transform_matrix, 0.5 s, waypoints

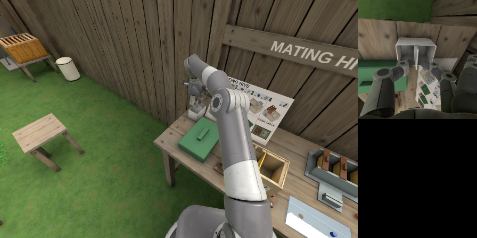R 786 160 915, 4 -18 -98, 88 -46 12, 17, tips 0 -21 176, 30 122 159, 0 19 178, -30 125 157. Base. Head 9 47. Camera 19 169 1565, 67 11 -73, 16 -99 0
matrix: 0.474 0.880 0.039 0.786 0.870 -0.460 -0.178 0.160 -0.139 0.118 -0.983 0.915; gripper: 0.017; thumb: 0.000 -0.021 0.176; index: 0.030 0.122 0.159; middle: 0.000 0.019 0.178; ring: -0.030 0.125 0.157
base: 0.000 0.000 0.000
head: 0.157 0.819

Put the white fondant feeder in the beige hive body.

matrix: 0.473 0.880 0.041 0.787 0.870 -0.459 -0.177 0.161 -0.137 0.120 -0.983 0.898; gripper: 0.016; thumb: 0.000 -0.019 0.176; index: 0.030 0.125 0.156; middle: 0.000 0.018 0.178; ring: -0.030 0.124 0.157
head: 0.156 0.817
